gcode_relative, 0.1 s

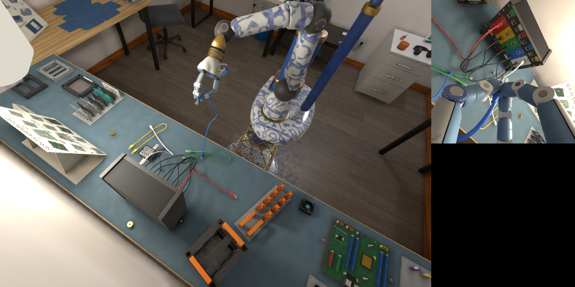R 420 -291 390, 75 -1 -66, 26 -91 31, 5, tips 0 -13 146, 4 2 142, -10 9 146. Base. Camera 906 -22 953, -49 -18 -85, -44 89 7

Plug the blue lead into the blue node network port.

G91 G1 X6.9 Y-7.1 Z15.3 A-0.6 B-0.1 C-0.6 S0.0
